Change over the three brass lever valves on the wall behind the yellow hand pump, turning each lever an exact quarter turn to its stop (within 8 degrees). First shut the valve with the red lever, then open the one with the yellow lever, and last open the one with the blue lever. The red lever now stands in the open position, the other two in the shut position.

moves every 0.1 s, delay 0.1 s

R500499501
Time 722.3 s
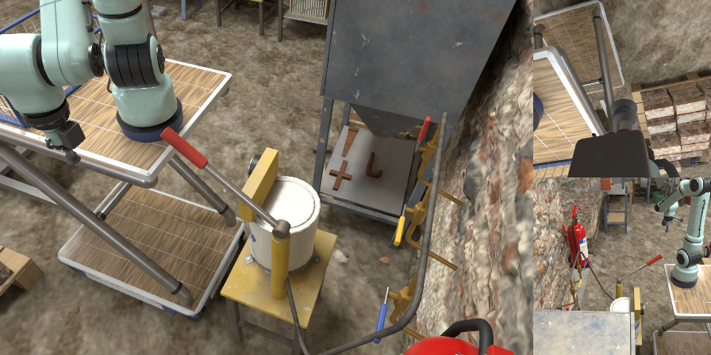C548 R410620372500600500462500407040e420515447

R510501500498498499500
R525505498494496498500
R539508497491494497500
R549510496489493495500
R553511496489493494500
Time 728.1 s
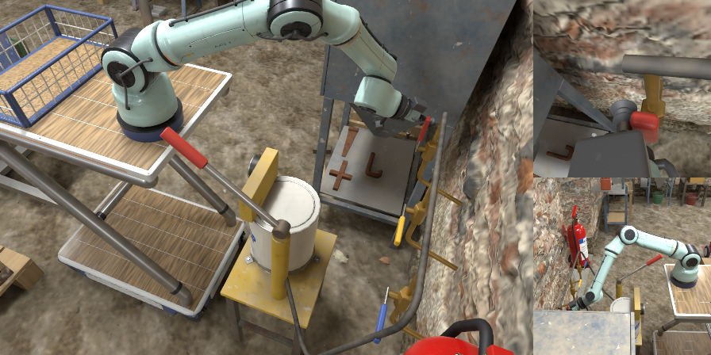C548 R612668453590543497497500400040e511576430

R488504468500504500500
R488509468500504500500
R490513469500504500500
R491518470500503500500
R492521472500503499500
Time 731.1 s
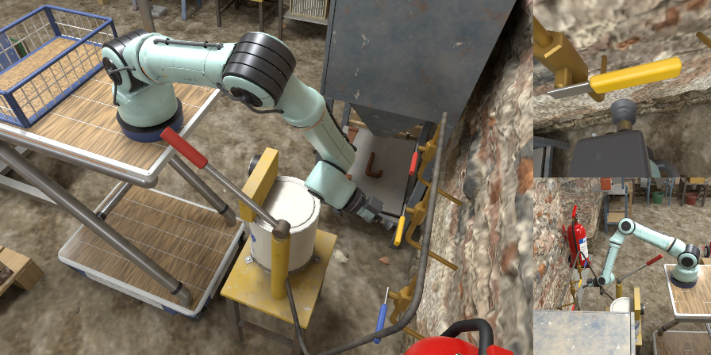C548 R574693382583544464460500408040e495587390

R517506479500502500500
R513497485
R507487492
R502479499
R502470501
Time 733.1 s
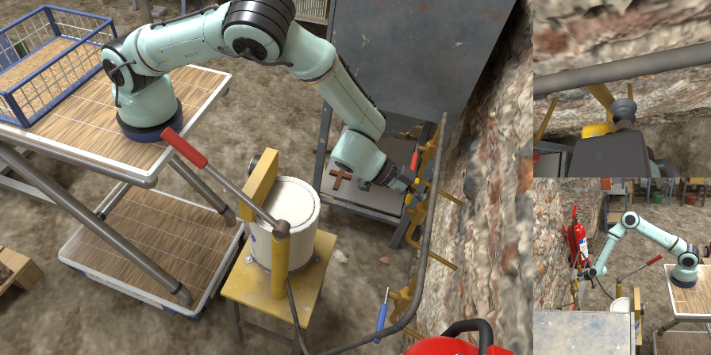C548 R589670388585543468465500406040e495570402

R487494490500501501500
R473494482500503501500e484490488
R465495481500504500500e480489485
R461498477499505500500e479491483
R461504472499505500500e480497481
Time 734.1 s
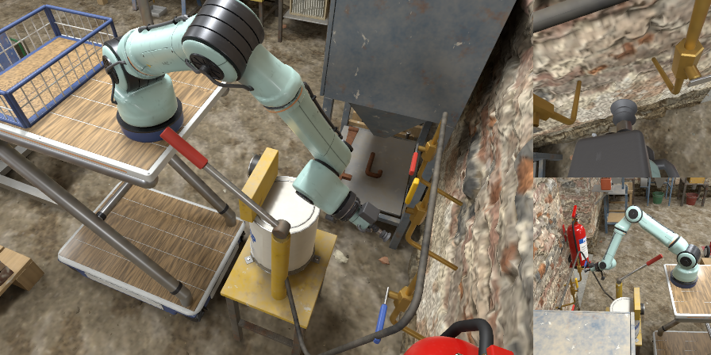C548 R563675362579542456452500412040e481571385

R482523458500507500500e491525479
R482524458499506499500
R484523458499506499500
R490522459500506499500
R498520460500505500500
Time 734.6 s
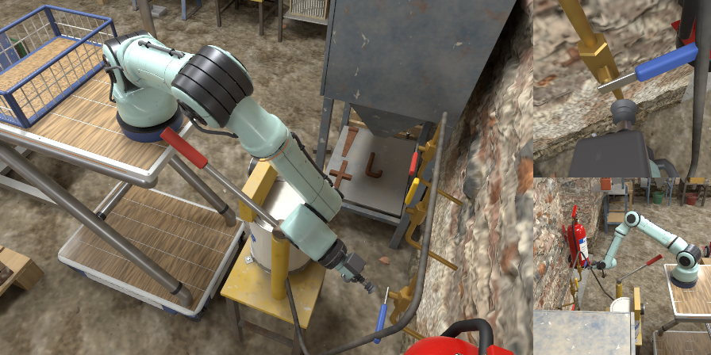C548 R554689338574541447442500419040e477584374

R507516465500504500500
R513511470
R513502478499502500500
R509493485
R505485493
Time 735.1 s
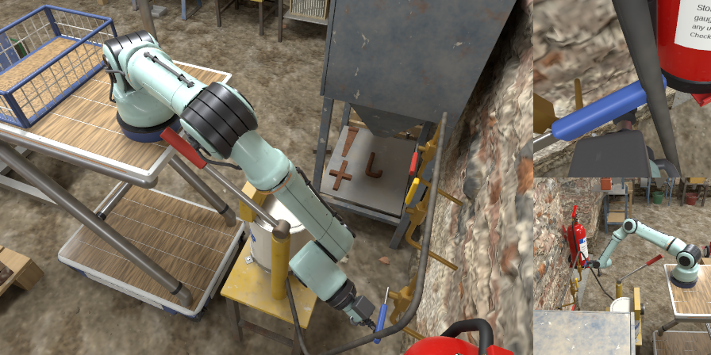C548 R558697319570541442436500423040e479597372

R501478498
R502467500500498499500e491477501
R505461502500496500500e489473501
R507461507500495500500e492472505
R509462512500494500500
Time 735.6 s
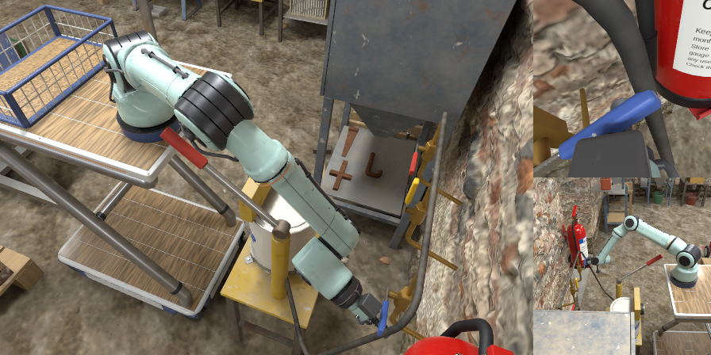C548 R559689318572540443438500421040e477590372

R512465517500494501500
R514468521501495501500
R515473525501495501500
R515478527501496501500
R515483527501497501500
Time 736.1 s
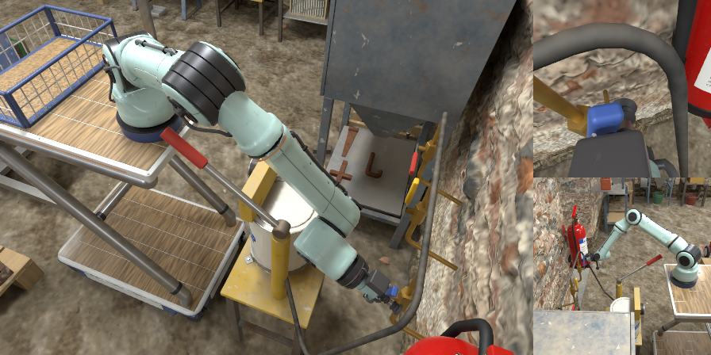C548 R562676326578539451446500416040e474580374

R513487524500497501500
R510491518
hold
hold
R499493502
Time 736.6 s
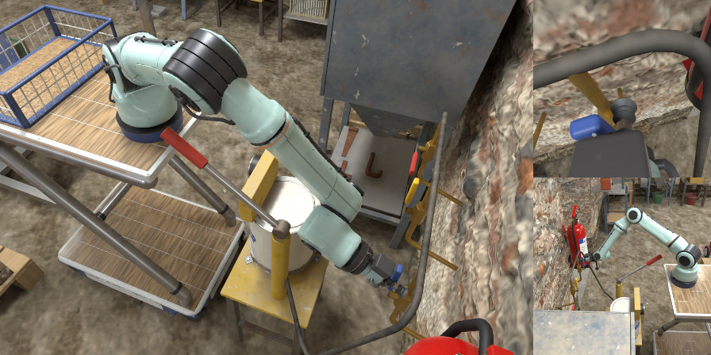C548 R565673332580539454450500413040e475577376

R490490495
R478487499
R471486508
R469484516e480475503
R467482519e478474504
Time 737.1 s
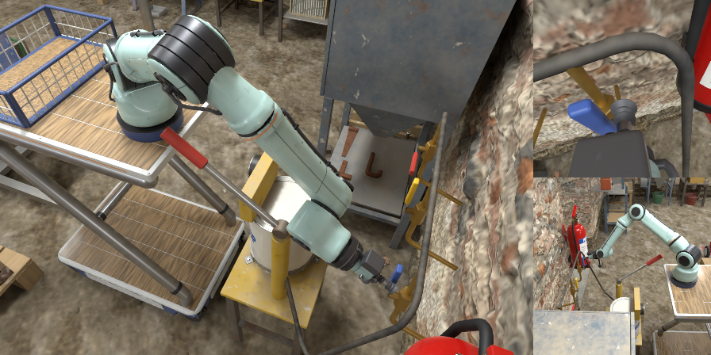C548 R558668333579540454450500413040e470571376

R465481521e477473506
R467482522e479474508
R472485518e482478508
R478488514e486484506
R488493508
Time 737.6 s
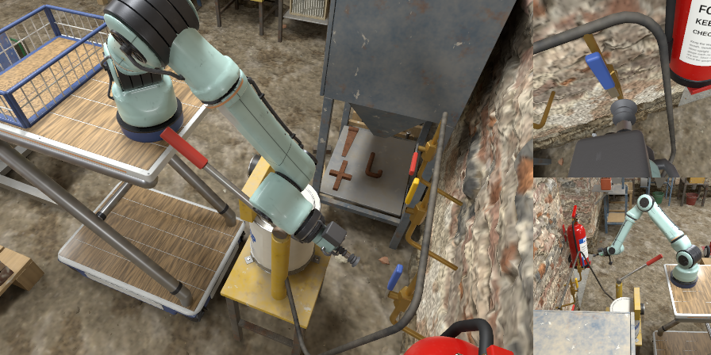C548 R540660342579540454450500414040e458557380

R496496503
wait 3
R499499501
R499499502
hold
R500499502
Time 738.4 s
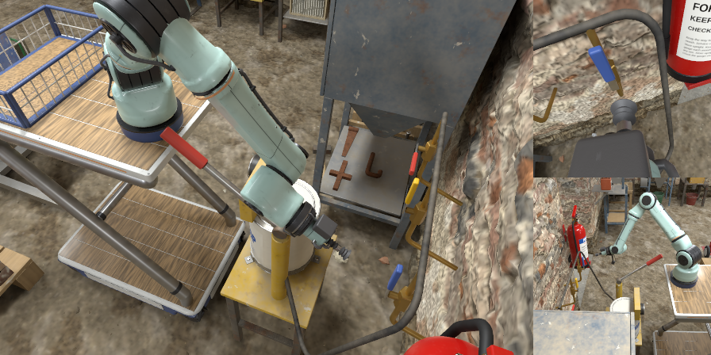C548 R537658344579540454450500414040e456555380

hold
hold
hold
hold
hold
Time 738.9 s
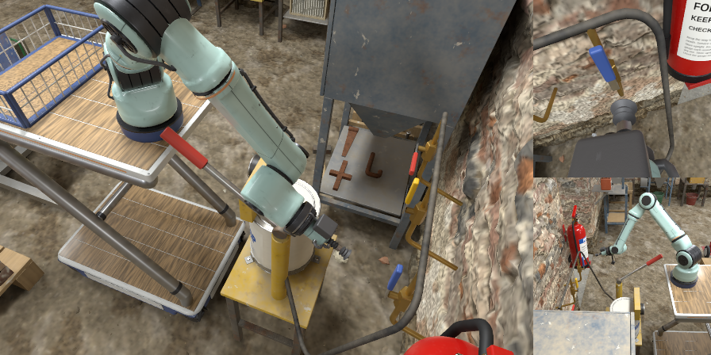C548 R537658344579540454450500414040e456555380

hold
hold
hold
hold
hold
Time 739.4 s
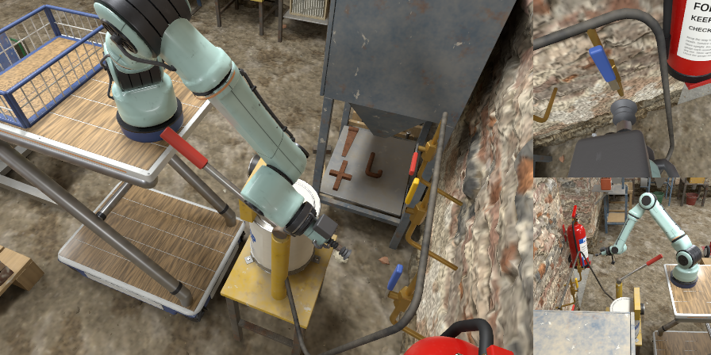C548 R537658344579540454450500414040e456555380

done
